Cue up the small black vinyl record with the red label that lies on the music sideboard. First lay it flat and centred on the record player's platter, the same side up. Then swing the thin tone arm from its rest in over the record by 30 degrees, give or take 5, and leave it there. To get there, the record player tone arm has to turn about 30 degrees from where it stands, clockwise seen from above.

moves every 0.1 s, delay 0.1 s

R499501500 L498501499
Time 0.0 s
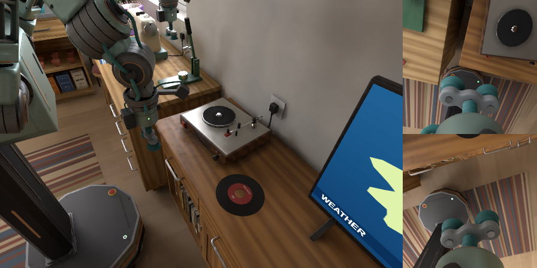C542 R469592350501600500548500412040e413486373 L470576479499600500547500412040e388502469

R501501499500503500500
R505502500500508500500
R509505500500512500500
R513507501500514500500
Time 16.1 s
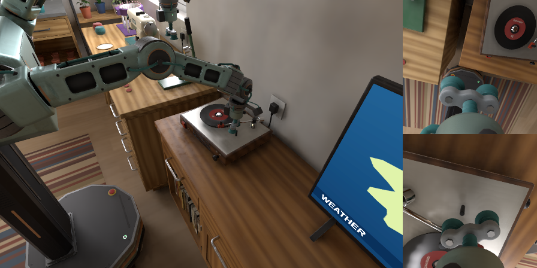C542 R532646427500600500455500410040e465559391 L470575479499600500547500412040e388502469

R494500505
hold
hold
hold
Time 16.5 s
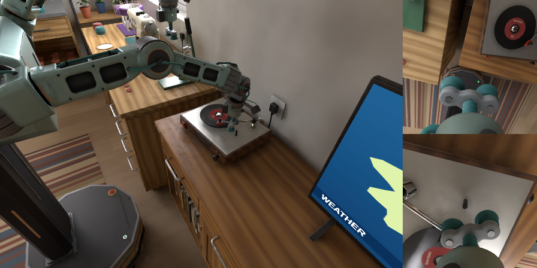C542 R531646429500600500456500410040e464559392 L470575479499600500547500412040e388502469

R497493495
R497484492
R496471490500499499500
R493462490
R490456491
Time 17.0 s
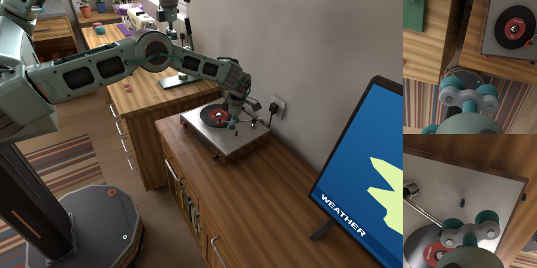C542 R531640426500600500456500410040e464552392 L470576479499600500548500412040e388502469

R487455491
R484457490
R482461489
R483471490
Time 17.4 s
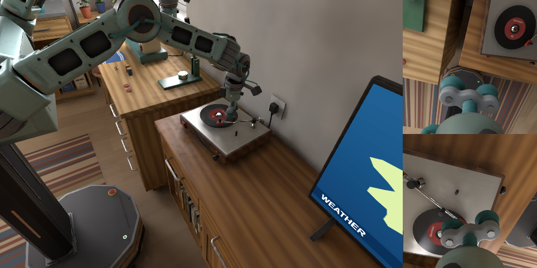C542 R527622423501600500456501410040e458533390 L470575479499600500548500412040e388502469

R486480492
R492491496
hold
hold
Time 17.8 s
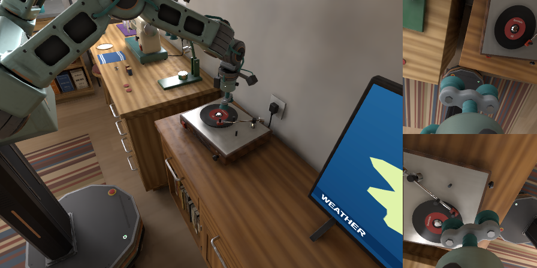C542 R522613420501600500456501410040e453523389 L469575479499600500547500412040e388502469

hold
hold
hold
hold
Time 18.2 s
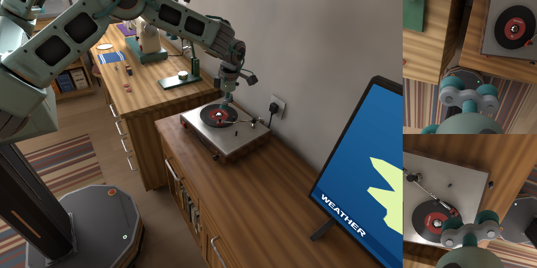C542 R522613420500600500456500410040e453524389 L470575479499600500547500412040e388502469

hold
hold
hold
hold
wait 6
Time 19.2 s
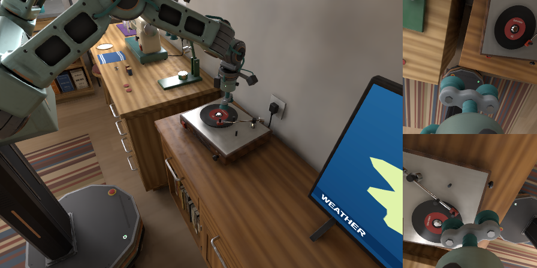C542 R522613420500600500456500410040e453524389 L470575479499600500548500412040e388502469

done
